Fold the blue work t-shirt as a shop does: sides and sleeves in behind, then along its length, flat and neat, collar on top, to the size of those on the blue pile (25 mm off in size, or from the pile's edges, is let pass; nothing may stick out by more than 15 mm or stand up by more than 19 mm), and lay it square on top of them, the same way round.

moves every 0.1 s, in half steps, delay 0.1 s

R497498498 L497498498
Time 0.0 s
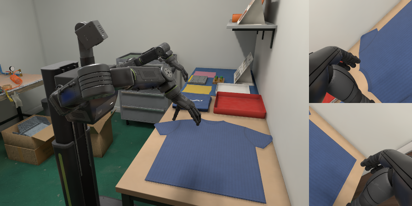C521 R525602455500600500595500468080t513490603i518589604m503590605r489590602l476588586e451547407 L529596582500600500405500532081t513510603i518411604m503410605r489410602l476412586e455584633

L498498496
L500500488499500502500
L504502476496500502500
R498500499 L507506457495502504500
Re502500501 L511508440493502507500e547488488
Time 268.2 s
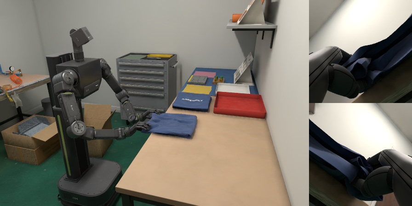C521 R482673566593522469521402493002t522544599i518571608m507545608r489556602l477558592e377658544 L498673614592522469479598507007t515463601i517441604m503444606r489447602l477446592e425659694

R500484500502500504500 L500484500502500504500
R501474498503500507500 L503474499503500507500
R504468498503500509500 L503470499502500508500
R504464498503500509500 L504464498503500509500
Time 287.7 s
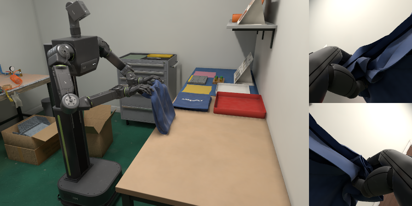C521 R486613565582550473547413484002t522543600i518571608m507545608r489556602l477558592e377614536 L502613612582550472453587516007t515463601i517442604m503445606r489447602l477446592e437610703

R504476498507500519500 L506476499507500519500
R504474498506500520500 L504474498507500519500
R503474499506500520500 L504472498507500522500
R504472498507500522500 L504472498507500522500
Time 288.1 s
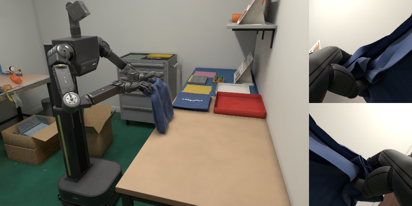C521 R487610565576560474557420481002t522543600i518571608m507545608r489556602l477558592e380612535 L503610612576559475444580519007t515463602i517442604m503445606r489447602l477446592e440607702

R504472501507500522500 L503472499507500522500
R503470499509500523500 L501472498507500522500
R502470501508500524500 L501470498508500524500
R503468499508500524500 L501468498508500524500
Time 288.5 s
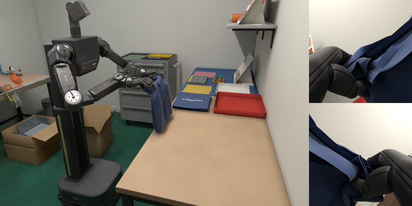C521 R488606565568570477566428478002t522543600i518571608m507545608r489556602l477558592e384608533 L504606612568570477434572522007t515463602i517442604m503446606r489447602l477446592e444604701

R501468498508500524500 L500468500508500524500
R500466500508500524500 L499464502508500524500
R498464499508498524500 L497464501510498525500e533464483
R498462499508498527500 L492462497508500527500e545440489
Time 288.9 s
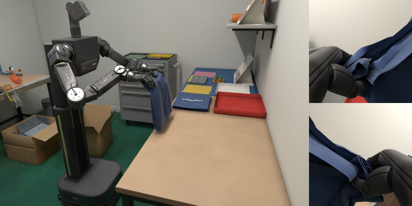C521 R488601564558580481575439475002t522543600i518571608m507545608r489556602l477558592e389604532 L504601612558579481425561525007t515463602i517442604m503446606r489448602l477446592e448600699

R497464501508496527500e538460489 L487460491508500527500e576364505
R496464502508496527500e538438475 L486462496507498526500e587292514
R496464502508494524500e538388446 L492464509510492525500e571286513
R495464497508496524500m497488494e532372440 L493466517510490525500e542318501
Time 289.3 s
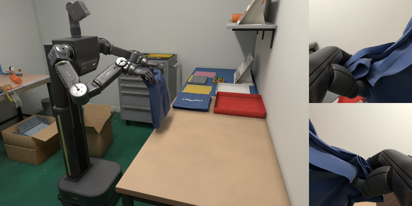C521 R488596565545588486584453474002t522543600i518571608m507545608r489556602l477558592e395598530 L501596610546588484417548528006t515463602i517442604m503446606r490448602l477446592e458583699

R493464493507496526500e526380450 L490466515508490527500e522362493
R491466492507494526500e519402467 L484466506508490527500e513388487
R492468495507492526500e514422478 L481468504507490526500e505404482
R492472495508490524500e508434484 L474470502505490525500r500501500e499408476
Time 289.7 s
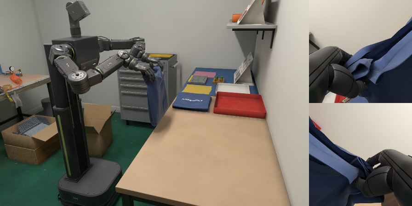C521 R487591564533594490591466476000t519545599i517571608m502541606r489556602l477558592e399579522 L500591612533594491409534525006t515463602i517442604m503446606r490448602l477446592e464556699

R491474496506488523500i500499500e503438485 L468472501506488523500e495408478
R486474493506484520500e495440482 L458474499505484522500e490398467
R481476492504480519500e489442481 L447476496505480522500e484392458
R478478490504476519500e483444479 L437478497504476519500e478390450
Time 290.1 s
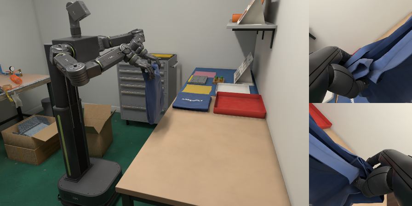C521 R485587564521598496596479482000t519545599i517571608m502541606r489556602l477558592e400568519 L494587612521598495404521519006t515463602i517442604m503446606r490448602l477446592e463541695

R474480488502474518500t496508496e480446480 L430478494504472519500e471392445
R473480487502470518500l500499500e477448480 L423480493502470518500e466398439
R470482487501470517500e476452482 L419482492502468518500l500501500e462408437
R470484487501470517500i500498500r500499500e478464486 L417486491501470517500m500510497e458416436
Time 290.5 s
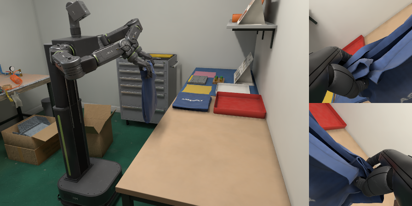C521 R481584562511599499599489497000t519546599i517571608m502541606r489556602l477558592e397559515 L483584611511599499401511504006t515463602i517442604m503446606r490448602l477446592e459523687

R468488491501470517500m502491496 L417488488501470517500e455424437
R468492491499472516500 L418492487499472516500e451430437
R467494492497472515500e484486492 L421494486499472516500t501485493e447436439
R467496492498474513500e482478491 L421498486498474513500e442440438
